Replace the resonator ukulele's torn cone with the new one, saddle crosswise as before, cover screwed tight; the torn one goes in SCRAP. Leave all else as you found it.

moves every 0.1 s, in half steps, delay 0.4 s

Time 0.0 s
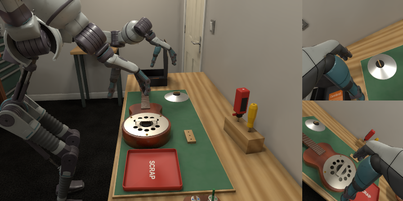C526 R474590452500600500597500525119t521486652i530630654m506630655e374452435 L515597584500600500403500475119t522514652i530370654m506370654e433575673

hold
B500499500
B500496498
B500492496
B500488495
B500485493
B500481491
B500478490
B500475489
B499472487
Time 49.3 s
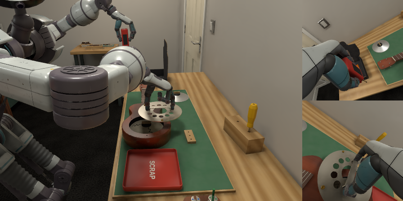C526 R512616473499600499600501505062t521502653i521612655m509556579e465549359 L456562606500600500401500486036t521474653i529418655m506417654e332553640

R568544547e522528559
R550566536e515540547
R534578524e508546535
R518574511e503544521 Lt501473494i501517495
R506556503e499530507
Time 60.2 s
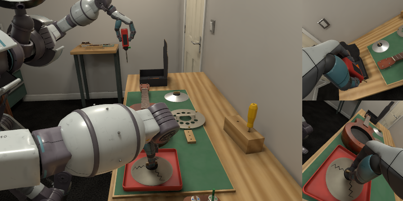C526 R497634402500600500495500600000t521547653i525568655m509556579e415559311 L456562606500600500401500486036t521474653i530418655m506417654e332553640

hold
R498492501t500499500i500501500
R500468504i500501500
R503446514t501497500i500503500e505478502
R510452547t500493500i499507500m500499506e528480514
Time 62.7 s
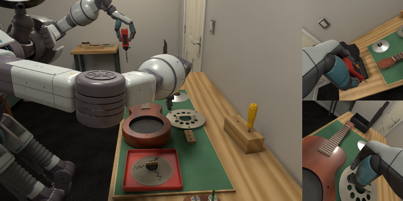C526 R520624496499600500495500600007t521539653i524577655m509555593e471557373 L456562606500600500401500486036t521474653i530418655m506417654e332553640

R524500599e518504600
R525500601e512504603
R525500601e509506605
R523500602e503508606
R525500601e498506614
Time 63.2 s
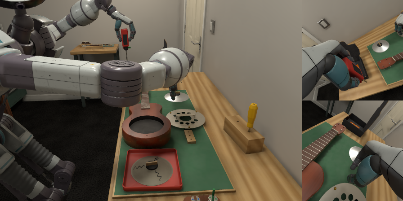C526 R527623524499600500495500600007t521539653i524577655m509555593e478558400 L456562606500600500401500486036t521474653i530418655m506417654e332553640

R525500601e490504621
R524506595e483508620
R517522571e482516595
R510536542e484522557
R507528517e492516527
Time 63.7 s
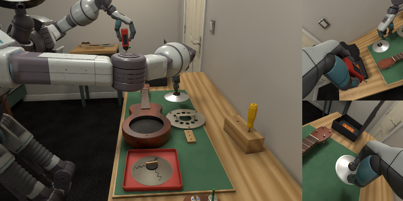C526 R534623552499600500495500600007t521539653i524577655m509555593e478560432 L456562606500600500401500486036t521474653i530418655m506417654e332553640

R505510502
hold
hold
R497506499 Lt503473493i499517495
R497516499500498500500
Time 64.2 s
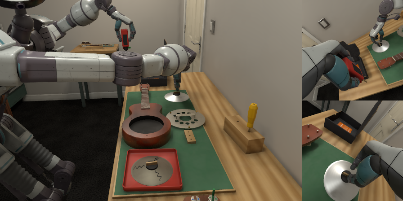C526 R537629563500600500495500600007t521539653i524577655m509555593e475563448 L456562606500600500401500486036t521474653i530418655m506417654e332553640

R499522498
R499520498
R498516501
R498512501
hold
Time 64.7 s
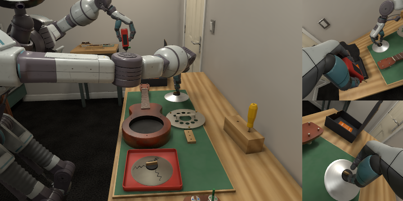C526 R536632563500600500494500600007t521539653i524577655m509555593e475565448 L456562606500600500401500486036t522474653i529418655m506417654e332553640

hold
hold
R502502499t500503500i500496500
Rt500505500i501494500
R502504499500502500500i501494500
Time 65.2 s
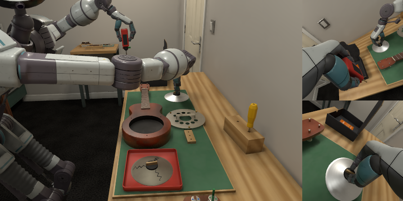C526 R536635563500600500494500600007t521539653i524577655m509555593e474567448 L456562606500600500401500486036t522474653i529418655m506417654e332553640

Rt500504500i501494500
Rt500504500i501494500
R500504500t500504500i501493500
Rt500504500
Rt500502499i500495498
Rt500507498i501491497m500500497
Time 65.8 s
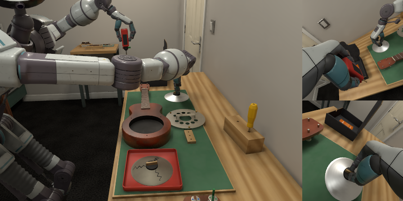C526 R536635563500600500495500600000t521544653i524571656m509555593e474567448 L456562606500600500401500486036t522474653i529418655m506417654e332553640

Rt501511496i502487495m500499496
R501504497t501509497i502491497m500500497
R500504496t500503499i500497499m500500501
R500504496499498498500t500499500i500501500m500500503
Rt500498500i500501500m500500503
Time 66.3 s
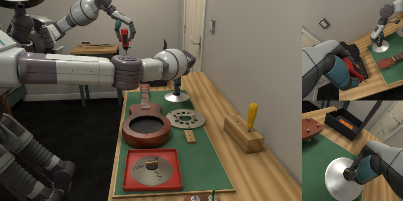C526 R536635563500600500495500600000t521546653i525568655m509555591e474567448 L456562606500600500401500486036t522474653i529418655m506417654e332553640

R501502497t500498500i500501500
R501494497t500498500i500501500
R499484498t500496501i499503500
R500474500t500494500i499508499
R500472500t500494500e503478498
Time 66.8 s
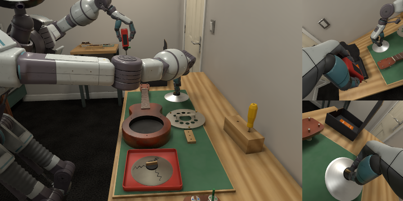C526 R536635562501600500494500600000t521545653i524569656m509554592e474567448 L456562606500600500401500486036t522474653i529418655m506417654e332553640

R500482500t500497500
hold
Rt500501500
hold
R499500498 Lt501473493
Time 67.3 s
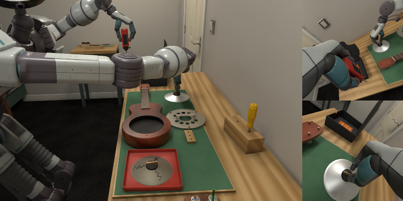C526 R536630562501600500494500600007t521538653i524576655m509554592e475563447 L456562606500600500401500486036t522474653i529418655m506417654e332553640

R499504498501500502500
R499510498501498502500
R499518498
R499522498
R500518500
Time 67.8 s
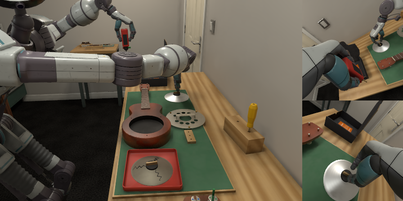C526 R536630562501600500494500600007t521539653i523578655m509554592e475564447 L456562606500600500401500486036t522474653i529418655m506417654e332553640

R500510500
R500504500
hold
hold
R498502501498500501500t500502500i500499500
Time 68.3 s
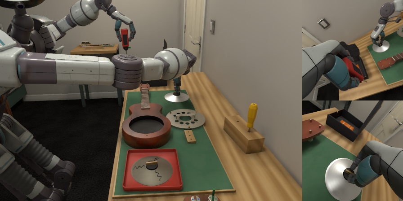C526 R536634562500600500493500600007t521539653i523578655m509554592e474567448 L456562606500600500401500486036t521474653i529418655m506417654e332553640

Rt500505500i500496500
R498504501t500505500
Rt500505500i500496500
R500504500t500505500i500495500
Rt500505500i501495500
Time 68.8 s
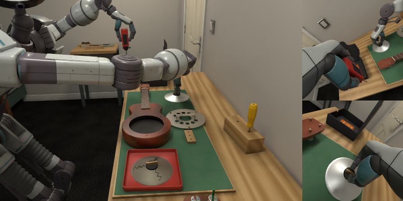C526 R536635562499600500493500600003t521542653i524576655m509554592e474567448 L456562606500600500401500486036t521474653i529418655m506417654e332553640

Rt500500499i501494500
Rt500500499i501492499
Ri501491499
Rt500506499i501494498
R501500497t501511497i502490496m500500497
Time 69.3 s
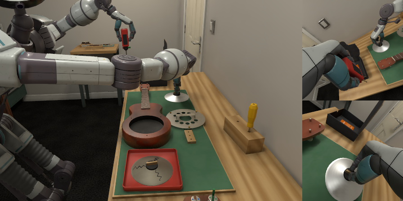C526 R536635562500600500493500600000t521544654i524574656m509554592e474567449 L456562606500600500401500486036t521474653i529418655m506417654e332553640

R501478497t501515496i502486495m500499496
R499446498i502489496
R497414495m500500496e511446478
R491404484t503511497m500500496e514438464
R481422454500502500500m500500496
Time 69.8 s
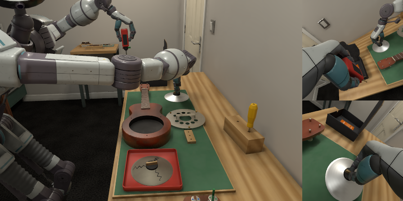C526 R536633562499600500494500600000t521547653i525568655m509554590e474566448 L456562606500600500401500486036t521474653i529418655m506417654e332553640

R468452424m500500496
R464478403500502500500e515478372
R458494397501504502500m500500496e508482367
R456500398e500488374
R455502399499502503500e492494380
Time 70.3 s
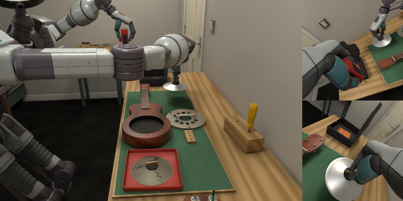C526 R532613553501600499495501600000t521547653i525568655m509554584e479554432 L456562607500600499401500486036t521474653i529418655m506417654e332553640

R456498401m500501498e486492386
R456502398499502503500e481494389
R458502397e475494390
R458500397499502503500e471492395
R456502398498504501500e465494393
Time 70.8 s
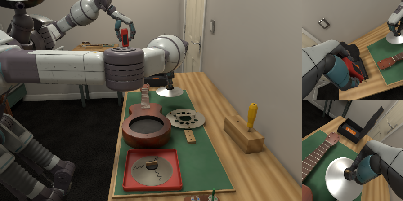C526 R520612526501600500497500600000t521547653i525568655m509554580e478550398 L456562606500600499401500486036t521474653i529418655m506417654e331553639

R456500398e461496398
R456500398499502503500e456498401
R457500400e450496404
R456504398499502503500e446500409
R456502398498502501500e440500405
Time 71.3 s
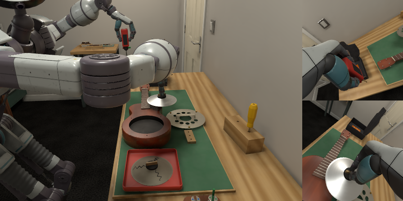C526 R508613498501600500500500600000t521547653i525568655m509555579e469548368 L456562606500600499401500486036t521474653i529418655m506417654e332553639

R456502398498502501500e435500410
R458506402499502503500e432504417
R471516424
R479532450498502501500
R489526476
